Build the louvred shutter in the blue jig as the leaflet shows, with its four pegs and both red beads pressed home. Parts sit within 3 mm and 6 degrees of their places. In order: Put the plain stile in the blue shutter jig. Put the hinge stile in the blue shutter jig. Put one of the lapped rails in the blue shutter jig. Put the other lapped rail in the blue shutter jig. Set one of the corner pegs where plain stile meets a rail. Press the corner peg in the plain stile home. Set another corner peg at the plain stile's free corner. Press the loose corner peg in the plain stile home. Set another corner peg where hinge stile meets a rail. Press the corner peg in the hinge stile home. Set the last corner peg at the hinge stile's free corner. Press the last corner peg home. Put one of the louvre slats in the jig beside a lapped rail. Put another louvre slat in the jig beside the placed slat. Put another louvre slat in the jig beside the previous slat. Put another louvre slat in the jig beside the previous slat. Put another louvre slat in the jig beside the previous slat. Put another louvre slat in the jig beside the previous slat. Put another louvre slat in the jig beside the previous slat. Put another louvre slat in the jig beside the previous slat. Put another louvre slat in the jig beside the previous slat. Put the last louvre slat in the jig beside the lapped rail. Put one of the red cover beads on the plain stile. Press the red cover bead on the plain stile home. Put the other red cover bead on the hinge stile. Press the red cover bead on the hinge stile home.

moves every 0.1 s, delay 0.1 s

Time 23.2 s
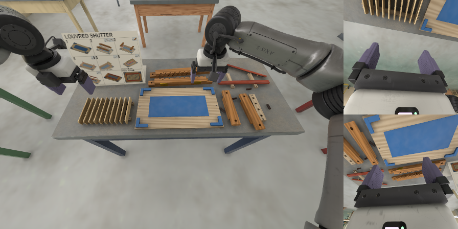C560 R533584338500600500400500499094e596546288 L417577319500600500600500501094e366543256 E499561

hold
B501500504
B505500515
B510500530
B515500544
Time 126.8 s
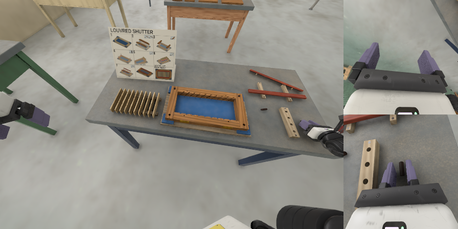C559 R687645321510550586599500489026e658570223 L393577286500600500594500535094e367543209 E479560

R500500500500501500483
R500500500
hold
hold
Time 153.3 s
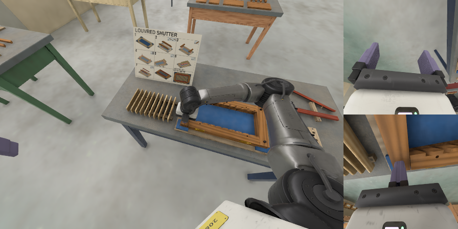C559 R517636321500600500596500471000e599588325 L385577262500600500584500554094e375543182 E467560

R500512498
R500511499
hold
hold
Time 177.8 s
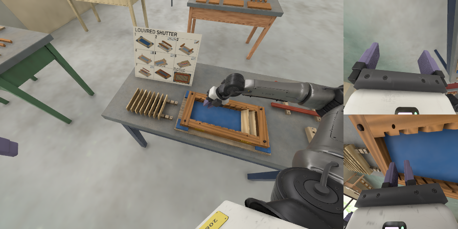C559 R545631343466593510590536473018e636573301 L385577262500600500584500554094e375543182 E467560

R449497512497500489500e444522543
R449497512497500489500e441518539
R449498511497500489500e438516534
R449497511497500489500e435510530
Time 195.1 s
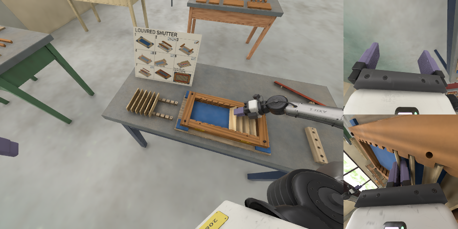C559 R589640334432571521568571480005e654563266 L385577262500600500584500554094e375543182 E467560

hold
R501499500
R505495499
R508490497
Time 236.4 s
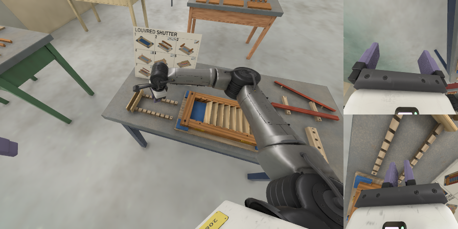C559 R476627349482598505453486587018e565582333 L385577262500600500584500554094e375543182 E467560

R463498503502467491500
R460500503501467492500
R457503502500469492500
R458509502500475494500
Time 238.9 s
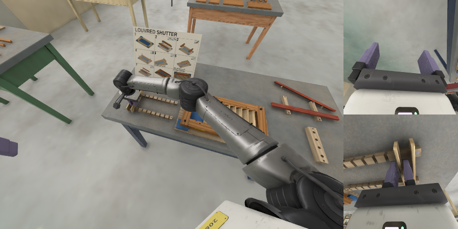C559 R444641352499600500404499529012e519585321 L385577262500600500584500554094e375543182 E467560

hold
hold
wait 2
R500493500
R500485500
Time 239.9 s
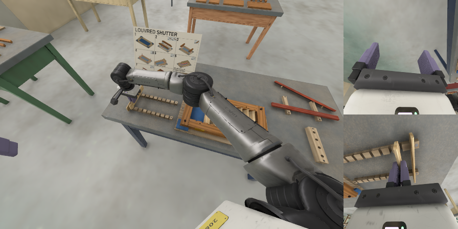C559 R446630351499600500405499532005e522580324 L385577262500600500584500554094e375543182 E467560

R542479498500523505500
R543484497499529508500
R541490497499533509500
R540492497498534509500
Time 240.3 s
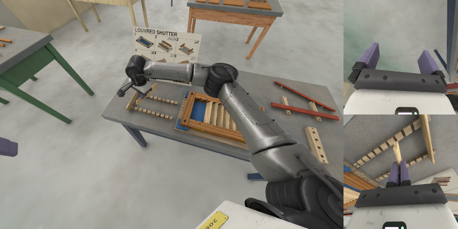C559 R462622350490599503423490563005e544577332 L385577262500600500584500554094e375543182 E467560

R539495497497533509500
R539496497496533509500
R538496497495533510500
R538496497494532510500
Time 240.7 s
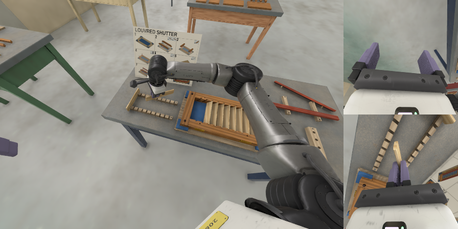C559 R479619349479598507463486592005e566579334 L385577262500600500584500554094e375543182 E467560

R538497497493532511500
R538497498492532511500
R538497498491532511500
R538497497491531511500
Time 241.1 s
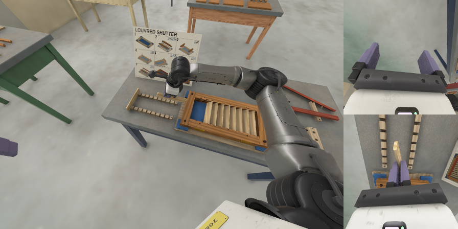C559 R495618348467594510510493599005e588581331 L385577262500600500584500554094e375543182 E467560

R539497497490530511500
R539497497489530511500
R538497497488530512500
R538498497487529512500
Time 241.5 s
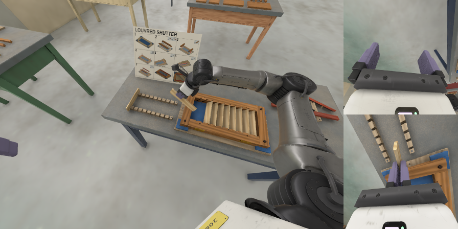C559 R511616346457589513552512585005e608581323 L385577262500600500584500554094e375543182 E467560

R538498498486529513500
R539499498486528513500
R539500497485528513500
R539502497484527513500
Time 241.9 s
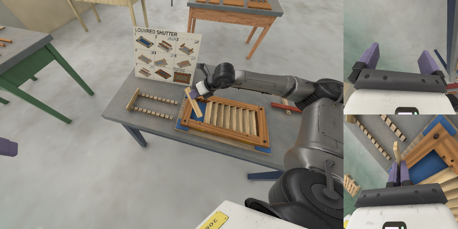C559 R527616345447583516576539552005e626577311 L385577262500600500584500554094e375543182 E467560

R538503498483526513500
R539505498482526513500
R540510498482524513500
R541516498484522513500
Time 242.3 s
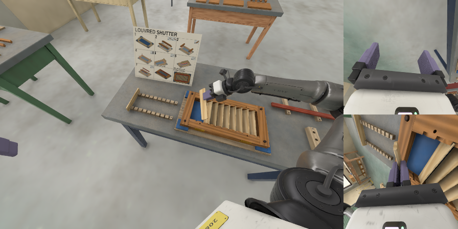C559 R543617344438576519578562508005e640569296 L385577262500600500584500554094e375543182 E467560

R534524499488517510500
R524529500491511506500
R511527501495505503500
R503519501498502501500
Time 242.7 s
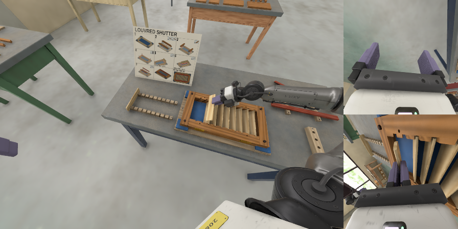C559 R556627344433571520568570481005e646563287 L385577262500600500584500554094e375543182 E467560

R500511500
hold
R500500500500500500500
hold
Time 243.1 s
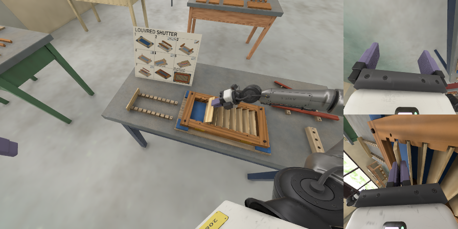C559 R556631344433571520568570480005e645564288 L385577262500600500584500554094e375543182 E467560

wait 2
R496504501
R490509502500500501500
R485514503
R483516504
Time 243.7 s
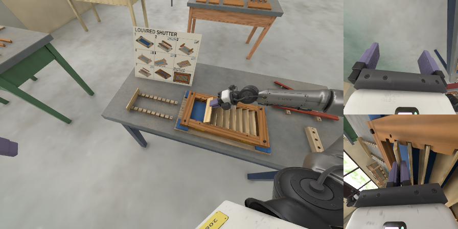C559 R553634344432570520567571480005e644565290 L385577262500600500584500554094e375543182 E467560

R485516504
R487513504
R493507503
hold
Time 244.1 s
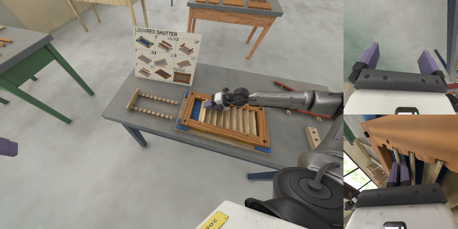C559 R548640346432570520567571480005e640570295 L385577262500600500584500554094e375543182 E467560

hold
R500500500500500500510
R500500500500500500508
hold
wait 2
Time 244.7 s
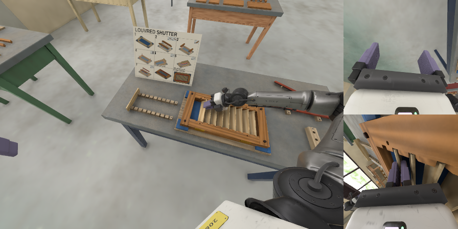C559 R548640346432570520567571480011e640571296 L385577262500600500584500554094e375543182 E467560

hold
R501499500
R504495498
R508490497
R505486497500499500500
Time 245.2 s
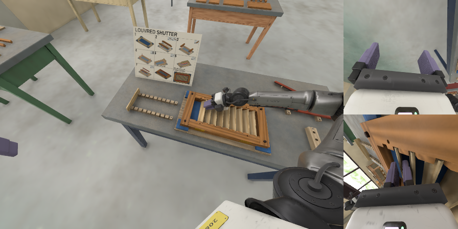C559 R549639345432570520567571480013e640570295 L385577262500600500584500554094e375543182 E467560

R498484498501498499500
R482487500504495497500
R468491501507492495505
R458495503511486492500
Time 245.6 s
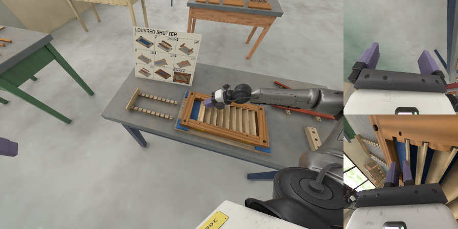C559 R545633345433572520570570486013e641569294 L385577262500600500584500554094e375543182 E467560

R456496503516480488500e473520531
R459497503518476487500
R462496503518474487500
R464498503517473486500
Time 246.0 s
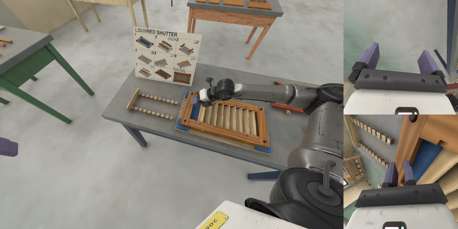C559 R528632346440578517580556523018e631577306 L385577262500600500584500554094e375543182 E467560

R463498503516473486500
R463497502515472487500
R463497502515472488500e460505525
R464497503514472488500
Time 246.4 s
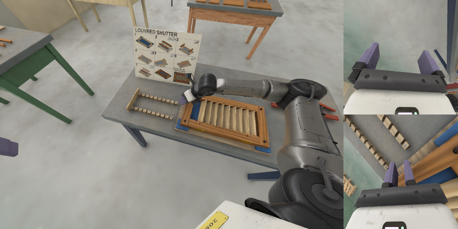C559 R512630347450585514570531564018e616583318 L385577262500600500584500554094e375543182 E467560

R464497503513471488500
R464497502512470488500
R464497502512470488500
R464497502511470488500
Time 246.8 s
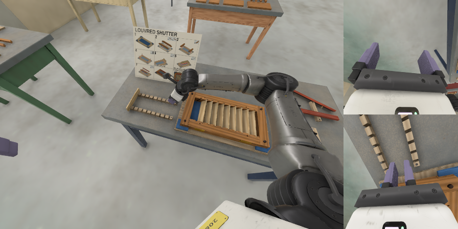C559 R497629349460591511539506592018e598584327 L385577262500600500584500554094e375543182 E467560

R464497502509469489500
R464497503508468489500
R464497503508468489500
R464497502507468490500e452490505
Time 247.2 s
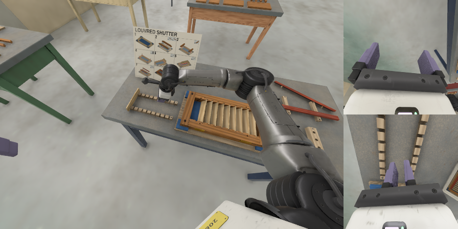C559 R482628350472596508494490599018e578582332 L385577262500600500584500554094e375543182 E467560

R463496502506468490500
R464497503505468490500
R464497502504467490500
R464497502503467491500
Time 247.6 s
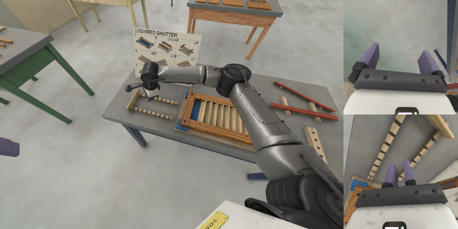C559 R467628351483598505448487585018e557579334 L385578262500600500584500554094e375543182 E467560

R463498502502467491500
R460500503501467492500
R458503503500468492500
R458509503500475494500
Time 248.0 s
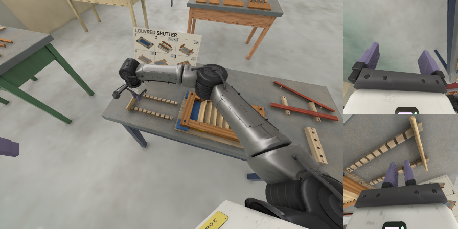C559 R450627352494600501414495550018e534577329 L385578262500600500584500554094e375543182 E467560

R462515502500482496500
R475518501500490498500
R488517501501496499500
R497510502501499500500
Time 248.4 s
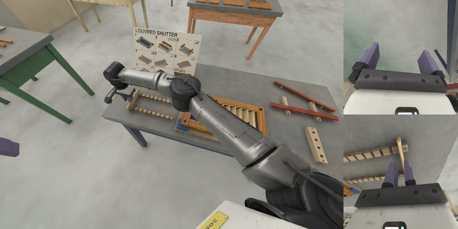C559 R437633353500600499404500529018e511578317 L384578262500600500584500554094e375543182 E467560

hold
hold
hold
hold
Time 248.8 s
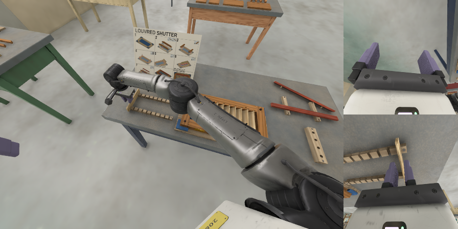C559 R437634353500600500404500529018e509580316 L385578262500600500584500554094e375543182 E467560

R500504500
R500509501
R500513501
R500515501
R500513501
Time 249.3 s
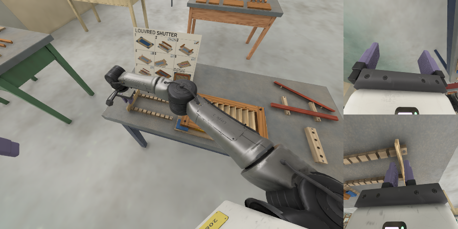C559 R437638353500600500404500529018e508581315 L385578262500600500584500554094e375543182 E467560

R500511500501500501500
R500506500
R500502500500500500500
hold
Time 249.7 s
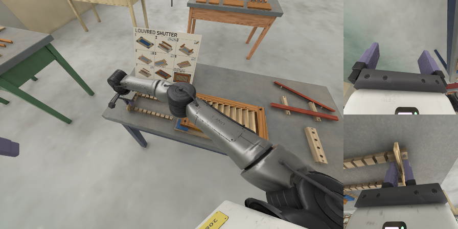C559 R437642354499600501404499529018e508584314 L385578262500600500584500554094e375543182 E467560

R499499500500500500482
hold
hold
hold
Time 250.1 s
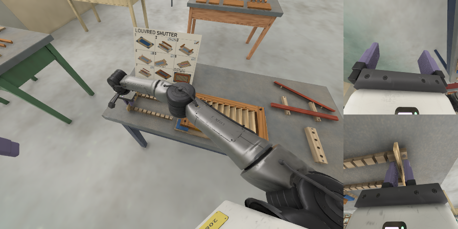C559 R437642354499600500404499529018e507584314 L385578262500600500584500554094e375543182 E467560

hold
hold
hold
hold
R500494500
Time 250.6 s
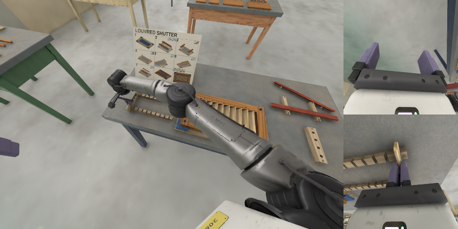C559 R437642354499600500404499529005e507584314 L385578262500600500584500554094e375543182 E467560

R501486500
R504476499
R510472498500500501500
R521474496500500502500
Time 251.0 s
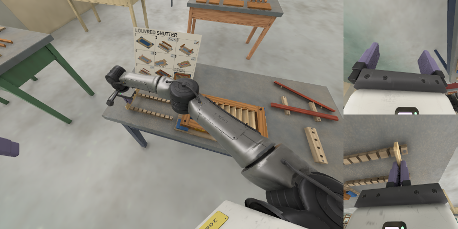C559 R438635353499600501404499529005e510581316 L385578262500600500584500554094e375543182 E467560

R533481493500500503500
R543487491501500506500
R549493490502500509500
R552497489503500511500
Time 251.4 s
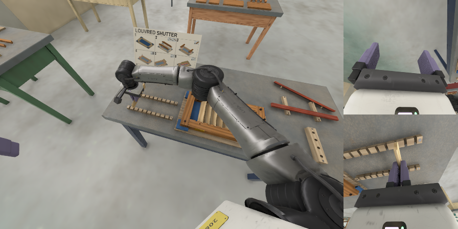C559 R452627350492600503405491529005e531577328 L385578262500600500584500554094e375543182 E467560

R553500487503500512500
R552500487502500512500
R552501488502500512500
R552501489503500512500
